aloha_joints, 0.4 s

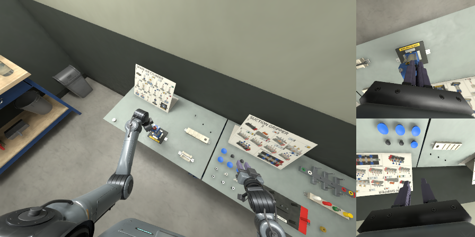R joints -38 12 11 136 -20 -51 26, 363 -300 314, 71 0 -71, 0 100 -1, 30. L joints 8 0 13 86 -24 -94 -32, 470 302 172, 0 -1 -100, 67 74 0, 9. Torso joints 700. Base. Head 15 64. Camera 220 16 992, 42 11 -90, 26 -97 0
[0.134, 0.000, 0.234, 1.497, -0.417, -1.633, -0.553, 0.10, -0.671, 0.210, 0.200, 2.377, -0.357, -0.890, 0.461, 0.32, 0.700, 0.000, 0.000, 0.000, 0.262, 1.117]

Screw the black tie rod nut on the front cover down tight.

[0.213, 0.022, 0.306, 1.395, -0.861, -1.628, -1.142, 0.07, -0.671, 0.209, 0.200, 2.377, -0.357, -0.890, 0.461, 0.32, 0.700, 0.000, 0.000, 0.000, 0.264, 1.117]
